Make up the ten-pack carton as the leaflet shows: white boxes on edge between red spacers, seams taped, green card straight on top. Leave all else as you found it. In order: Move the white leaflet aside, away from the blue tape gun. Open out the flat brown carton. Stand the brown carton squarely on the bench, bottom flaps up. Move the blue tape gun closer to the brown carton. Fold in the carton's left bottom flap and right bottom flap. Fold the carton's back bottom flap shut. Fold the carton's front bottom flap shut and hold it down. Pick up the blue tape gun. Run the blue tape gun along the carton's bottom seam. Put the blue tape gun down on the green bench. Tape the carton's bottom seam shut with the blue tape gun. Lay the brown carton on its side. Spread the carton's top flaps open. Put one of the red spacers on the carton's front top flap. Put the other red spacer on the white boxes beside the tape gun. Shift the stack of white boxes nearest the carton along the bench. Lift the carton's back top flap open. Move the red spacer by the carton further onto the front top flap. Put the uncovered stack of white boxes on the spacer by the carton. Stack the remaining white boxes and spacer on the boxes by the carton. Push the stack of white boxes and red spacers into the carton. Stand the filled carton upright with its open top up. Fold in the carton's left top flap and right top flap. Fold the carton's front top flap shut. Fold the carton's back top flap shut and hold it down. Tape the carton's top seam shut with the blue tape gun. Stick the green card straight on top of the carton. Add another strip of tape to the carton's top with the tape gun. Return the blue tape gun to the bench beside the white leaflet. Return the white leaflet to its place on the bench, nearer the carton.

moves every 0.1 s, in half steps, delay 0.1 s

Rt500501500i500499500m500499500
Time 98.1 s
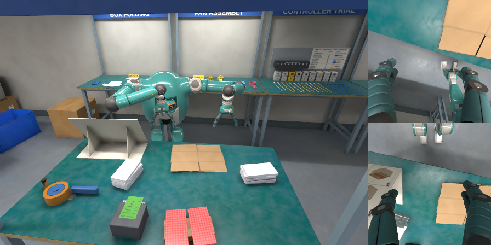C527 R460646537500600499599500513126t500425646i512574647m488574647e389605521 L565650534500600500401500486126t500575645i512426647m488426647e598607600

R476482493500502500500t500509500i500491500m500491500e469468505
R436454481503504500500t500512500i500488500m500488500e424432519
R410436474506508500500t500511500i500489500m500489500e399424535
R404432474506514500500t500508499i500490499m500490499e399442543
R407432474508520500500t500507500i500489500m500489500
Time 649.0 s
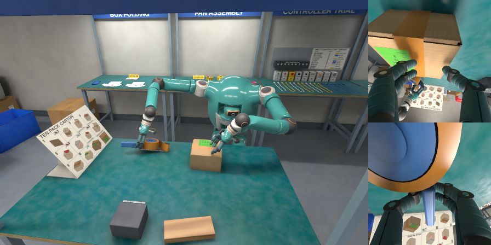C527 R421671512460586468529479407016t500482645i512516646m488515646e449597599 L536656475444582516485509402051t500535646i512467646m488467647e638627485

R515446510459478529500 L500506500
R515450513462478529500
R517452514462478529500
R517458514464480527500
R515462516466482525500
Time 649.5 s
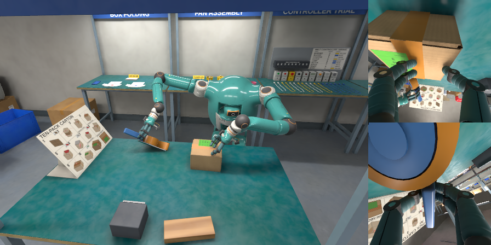C527 R425657515451554431555458428016t500482645i512516646m488515646e451592620 L536658475444581515485508401051t500534646i512467646m488467647e638628485

R515464518466482525500
R517462520466480525500
R518458521466480525500
R520452526463480528500
R522448528460478528500
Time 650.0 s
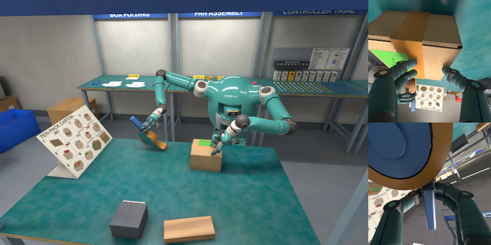C527 R430646520456516412576454454016t500482645i512515646m488515646e453589629 L536658475444581515485508401051t500534646i512467646m488467647e638628485

R524448530459476529500
R524456527460478525500
R530482502467484504500
R536508471475490480500
R539530445483496460500
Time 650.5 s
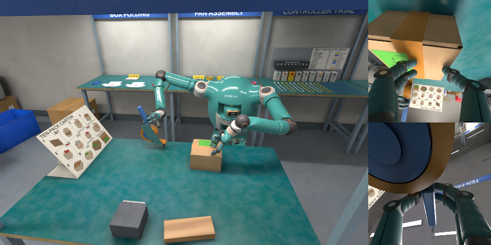C527 R438636525472478407588456484016t500482645i512515646m488515646e453591628 L536658475444582515485508401051t500534646i512467646m488467647e638628485

R540544430489498446500e479546431
R543550424490498439500e484544421
R541548425490500442500
R543550427492500441500
R539546431492498443500
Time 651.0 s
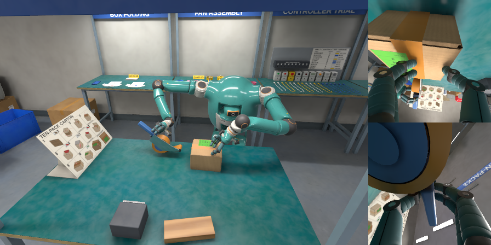C527 R449649505464484408554416493016t500482645i512515646m488516646e448604608 L536658475444582515485508401050t500534646i512467646m488467647e638628485

R524526459495498466500
R507508487
Lt500501500
hold
R501496501500500497500
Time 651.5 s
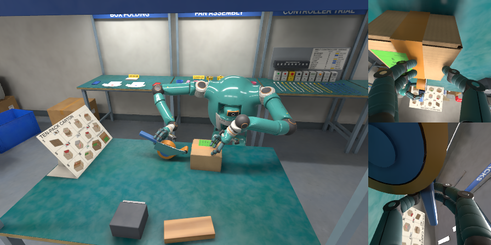C527 R453654498462489408536407496016t500482645i512514646m488515646e448610599 L536658475444582515485508401050t500534645i512467646m488467647e638628485

L500508500
R500498500 L500512500i500501501
L499516501t500501500i500501501
L499518501
L500520500
hold
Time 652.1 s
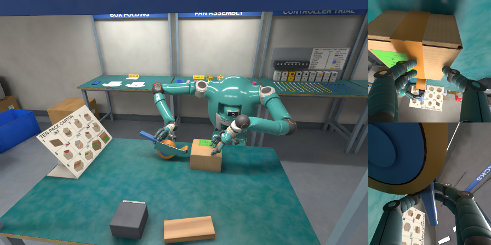C527 R453654498462489408536407496016t500482645i512514646m488515646e448610599 L536658475444581516485509401050t500534645i512467646m488467647e638628485

hold
R507500496
R520500489 L499522501
R526502486 Lt500501501
R521502487500500494500
R513502490500500492500
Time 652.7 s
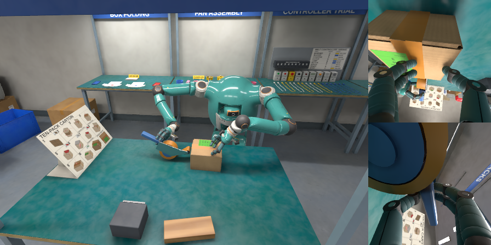C527 R457654496462489408536407496016t500482645i512514646m488515646e448612597 L536658475444581516485509402051t500534645i512467646m488467647e638628485

R507500490499500490500
R507500490499500490500
Ri500486494m500483493
L499522501
hold
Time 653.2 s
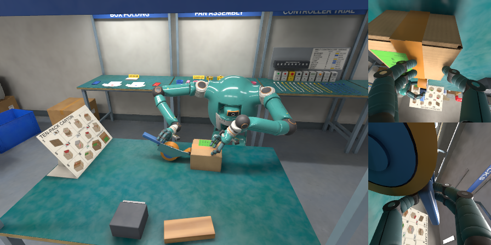C527 R458655495460491409530405496016t500481645i512513645m488515646e448613595 L536658475444581515485508401050t500534645i512467646m488467647e638628485

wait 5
Li500501502
hold
Lt500502501
hold
hold
R506496497500498494500
R506488497 Li500500501
R503482497499498493500t500526488i500488496m500483494
R501480499
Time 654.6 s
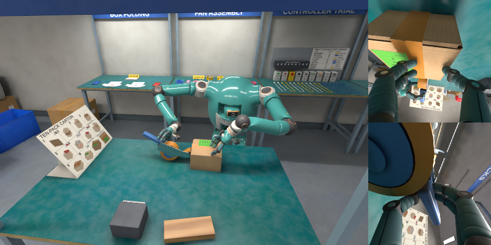C527 R459653495461491408530405496016t500481646i512512645m488516646e448612596 L536658475444581516485509402050t500534646i512467647m488467647e638628485

R503480497499500493500
R503480497500500492500
R503484497
Li500500501
Li500500501
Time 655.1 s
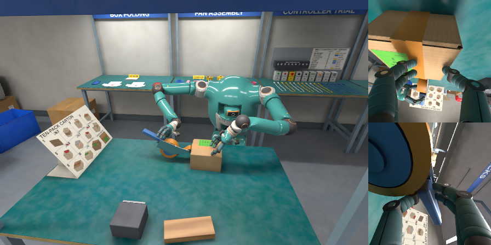C527 R459649495460492409527404496016t500480646i512512645m488516646e448609598 L536658475444581516485509402050t500534646i512467647m488467647e638628485

Li500500501
Li500499500
R501498504 Li500499500
R498496516 Li500499500
R500492520499498496500 Li500501500
R506484511
R511484503500500494500
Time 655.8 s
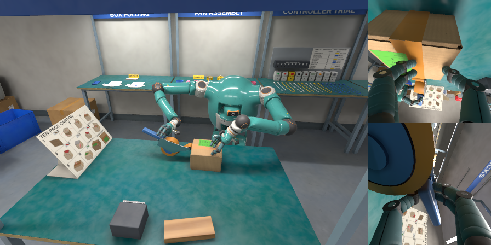C527 R459647498461492408526404497016t500480646i512512646m488516646e448608601 L536658475443581515485508401050t500534646i512466646m488467647e639628485

R518490499
R521498496499500493500 Li500501501
R523502494499500493500
R517504494
R507504496500500497500
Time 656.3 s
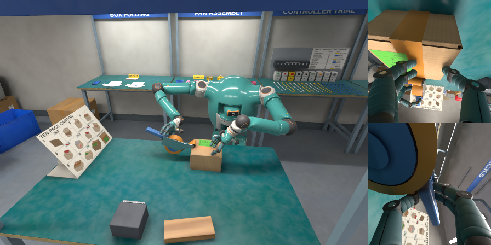C527 R464646498461493408523403497016t500481646i512513646m488516646e448608599 L536658475443581515485508401050t500534646i512467646m488467647e639628485

Lt500503500
Rt500527487
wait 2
Li500501502
R497502497
Lt500502501
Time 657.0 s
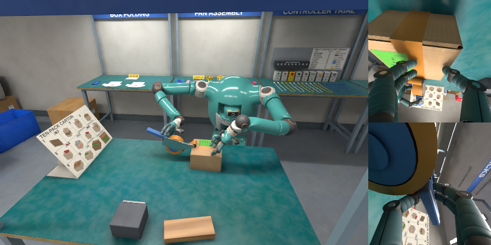C527 R465646497461494408522403497016t500481646i512513646m488516646e448608599 L536658475444581516485509401051t500534645i512467646m488467647e638628485

hold
hold
R506500497 Lt500502501i500500501
R511500494
R509500494
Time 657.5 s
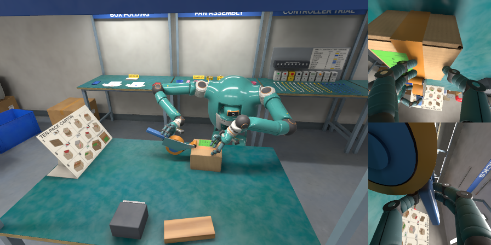C527 R466646497461494408522403497016t500481646i512513646m488516646e448609598 L536658475444581516485509402051t500534645i512467647m488467647e638628485

hold
Lt500502501i500500501
hold
R497500500
R480494503
R460488505 Li500500501
R450484510500500503500
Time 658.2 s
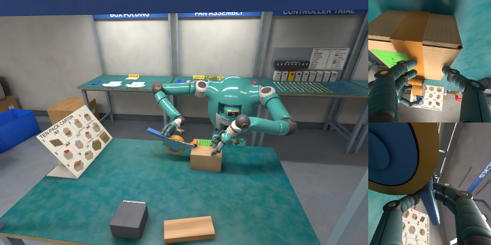C527 R465646497461494408522402497016t500481646i512513646m488516646e448608599 L536658475444581515485508401050t500534646i512467647m488467647e638628485

R452482517501500510500e498472535 L501516499501500499500t500506501i500495501m500496500
R453478535503500528500e503470545 L511490489t500517500i500485500m500488500
R454474553507500547500e505466557 L526460480t500520500i500482500m500488500
R457472562510500555500 L550442479t500513499i500489499m500491500
R459466563507500558500 L567444485t500502499i500497499
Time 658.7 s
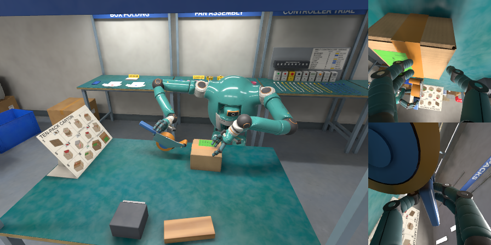C527 R451641505463488408543410494016t500481646i512513646m488516646e448601611 L539654473444581516485509402073t500547646i512456647m488458647e640626485

R459474563507500558500 L548474495t500497500
R457472562508500557500 L516492499t500496500i500502500
R454472562508500557500 Li500501500
R457476559508500554500
R470502535513504533500
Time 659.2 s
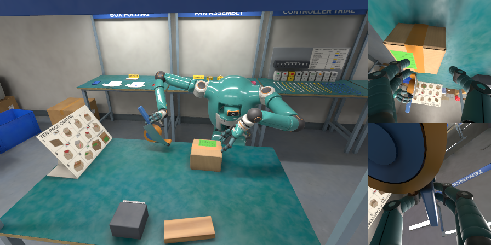C527 R440633522473476407584447489016t500482645i512514646m488516646e452591627 L548647471444581516485509402077t500548646i512453647m488454647e648623485

R479528507518508510500 L500500500
R482542482528514489500i500485494m500481492
R480544469537520478500
R482546467541520473500
R483546469541520471500
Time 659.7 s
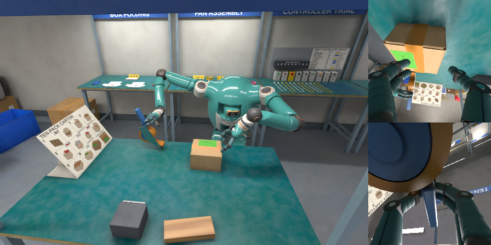C527 R432640523466496406586458470016t500483645i512515647m488516647e454588630 L548647471444581516485509402077t500548646i512453647m488454647e647622485

R485542473538520473500
R485536476536516476500
R483534480534516478500
R486534483533516479500
R487536484534516478500
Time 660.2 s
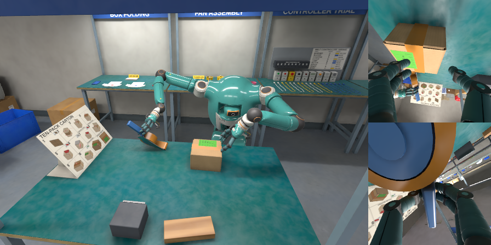C527 R427652516454537419567455441016t500483645i512516647m488516646e452589626 L548647471444581516485509402077t500548646i512453647m488454647e647622485

R485538484537518478500i500483493
R486544486538518476500
R486548489540518475500
R486552491544520473500e492518424
R489552491545520472500e496516414
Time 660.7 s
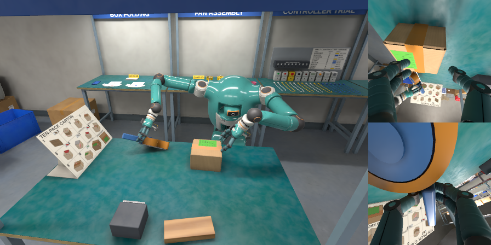C527 R423664512456571445546466418016t500483645i512516647m488516646e449595614 L548647471444581516485509402077t500548646i512453647m488454647e647622485

R490550493544520473500
R492554500544520473500
R493552501541520473500
R497538500531516480500
R500516500514508492500
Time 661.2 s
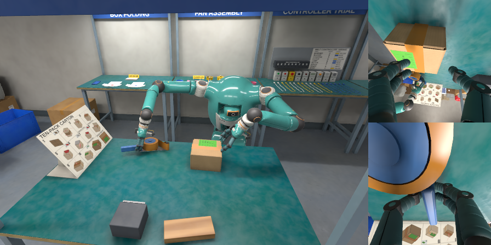C527 R420679512472595487524494403016t500483645i512515646m488517647e450602589 L548647471444581516485509402077t500548646i512453647m488454647e647623485

R501502501
hold
R500500500500500497500
hold
hold
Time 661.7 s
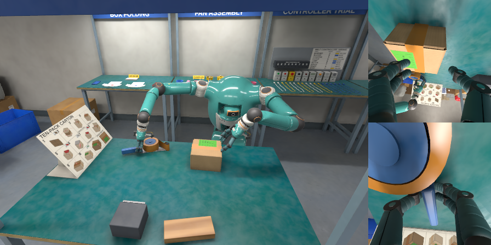C527 R420681512477597494521499402016t500483645i512515646m488517647e451603585 L548647471444581516485509402077t500548646i512453647m488454647e647623485

hold
hold
R500498500500500497500
hold
R500500500500500500500
hold
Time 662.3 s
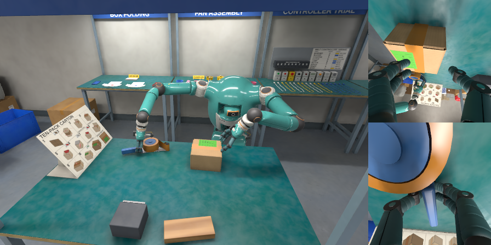C527 R420681512478597494521498402016t500483645i512515646m488517647e451604585 L548647471444581516485509402077t500548646i512453647m488454647e647623485

R500500500500500503500t500516493i500489496m500487495
Rt500504499i500497499m500497499
Rt500499500i500501500m500501500
Rt500498500i500502500m500502500
Rt500497500i500503500m500503500
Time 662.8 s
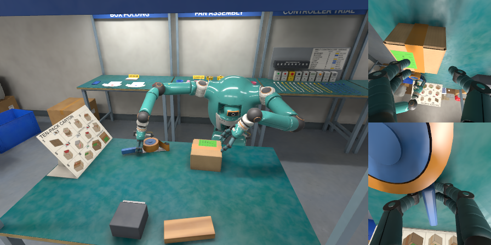C527 R420681512477597493521498402019t500481645i512517647m488518647e451603585 L548647471444581516485509402077t500548646i512453647m488454647e647623485

Rt500495500i500507500m500505500
Rt500487500i500513500m500512500
Rt500490500m500510500
hold
hold
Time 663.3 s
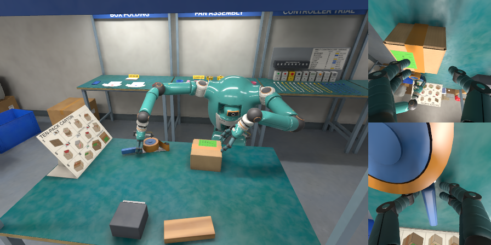C527 R420681512477597494521499402042t500469645i512529647m488529647e451603585 L548647471444581516485509402077t500548646i512453647m488454647e647623485

hold
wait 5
R503490503501502501500
R510462504501502504500
R516436504499504504500t500494500i500505500m500506500
R518434504499512501500t500486500i500514500m500514500
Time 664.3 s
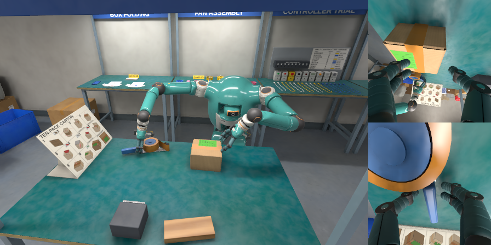C527 R421677512475597494520499402045t500469645i512531647m488530647e451602586 L548647471444581516485509402077t500548646i512453647m488454647e647623485

R517450506499522499500t500478500i500521500m500522500
R516472504497538497500t500476500i500526500m500526500
R511486506494552497500t500473500i500523500m500527499
R511492506492558497500t500477500i500520500m500520500
R511490506492558497500e503492492
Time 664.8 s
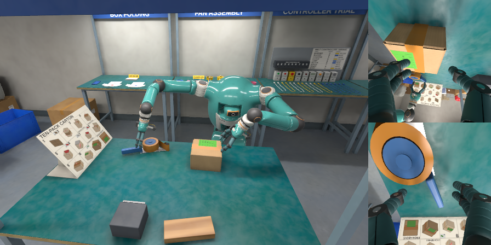C527 R425666514475597498492496400101t500440646i512558648m488559648e451598588 L548647471444581516485509402077t500548646i512453647m488454647e647623485

R511492506494558497500i500510499m500508499e504492490
R511492506494558497500t500497499e503496492
R511496506493558496500e501500496
R511492506492558497500t500499500m500501500e501494499
R511496506493556499500
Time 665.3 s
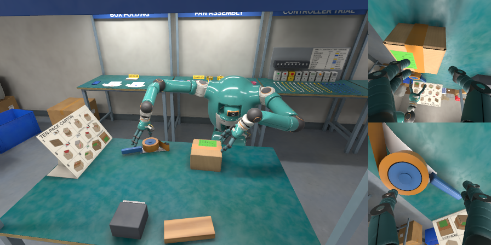C527 R429663516479598504440491421126t500425645i512574646m488574646e451596586 L548647471444581516485509402077t500548646i512453647m488454647e647623485

R511498506494556497500
R510502507493558496500t500501500
R510500507492558497500
R510498507494556497500
R511498506494556497500
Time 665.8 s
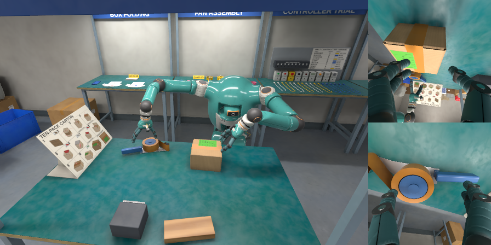C527 R432663517485599507407489465126t500425646i512574646m488574647e451596587 L548647471444581516485509402077t500548646i512453647m488454647e647623485

R511500506492558497500
R511500509492558497500
R510500510493556496500e499492507
R508498509494558497500
R510496507493558499500
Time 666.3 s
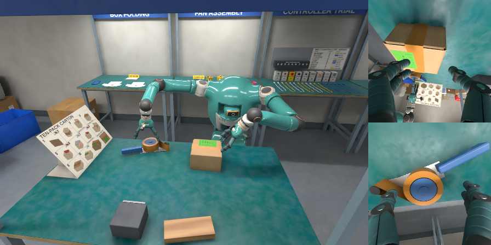C527 R435663520493600507402492519126t500425645i512574646m488574647e451596589 L548647471444581516485509402077t500548646i512453647m488454647e647623485

R510498507492558497500
R508498509493556496500
R510496510493556496500
R511496509493556499500
R508496509494552497500
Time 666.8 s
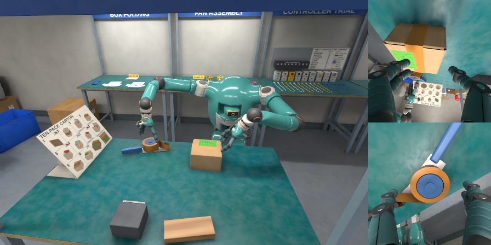C527 R438662522499600502426498568126t500425645i512574646m488574647e450595594 L548647471444581516485509402077t500548646i512453647m488454647e647623485

R504498504497528497500
hold
R501500499500500500500
hold
hold
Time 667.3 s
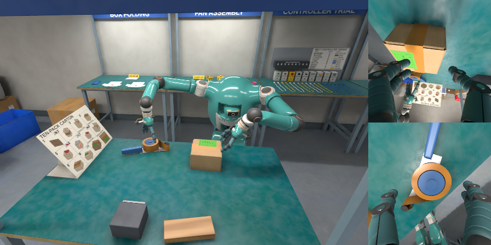C527 R439661523500600500445500583126t500425645i512574646m488574647e450594596 L548647471444581516485509402077t500548646i512453647m488454647e647623485

hold
hold
R501498501
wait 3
R499520504500492500500
R497542506500482500500
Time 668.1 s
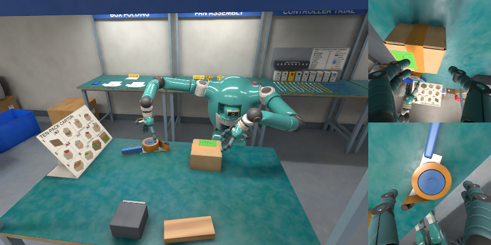C527 R439661523500600500444500583126t500425645i512574646m488574647e450594597 L548647471444581516485509402077t500548646i512453647m488454647e647623485

R497548506500484500500
R499548501500490500500
R499548501e500508489
R499544501
R500526500
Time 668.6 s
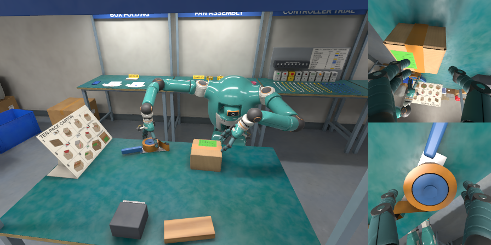C527 R439674524500600500436500576126t500425645i512574646m488574647e449597596 L548647471444581516485509402077t500548646i512453647m488454647e647623485

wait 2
Rt500504500i500495500m500496500
Rt500505500m500495500
Rt500505500i500495500
Rt500504500i500495500m500496500
Rt500504500i500495500m500496500
Ri500495500m500496500
Rt500503500i500496500m500496500
